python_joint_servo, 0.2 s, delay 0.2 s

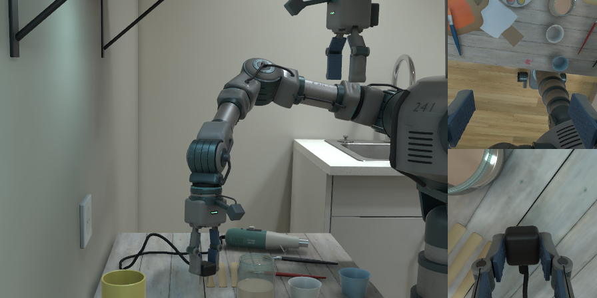R joints 110 8 -124 82 -66 55 -61, 536 14 66, 2 11 -99, 84 54 8, 35. L joints 154 46 -104 111 138 -103 66, 331 195 444, 0 0 -100, 0 -100 0, 96. Torso joints 287. Camera 677 1127 475, -15 -98 -15, -99 15 2
right.servo_j([1.926, 0.136, -2.172, 1.425, -1.154, 0.968, -1.058])
right.gripper.move(0.035)
left.servo_j([2.684, 0.808, -1.813, 1.938, 2.402, -1.802, 1.143])
left.gripper.move(0.096)
torso.move(0.287)

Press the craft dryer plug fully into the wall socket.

right.servo_j([1.890, 0.392, -2.075, 1.610, -1.200, 0.618, -1.021])
right.gripper.move(0.000)
left.servo_j([2.682, 0.809, -1.814, 1.940, 2.400, -1.800, 1.143])
torso.move(0.288)
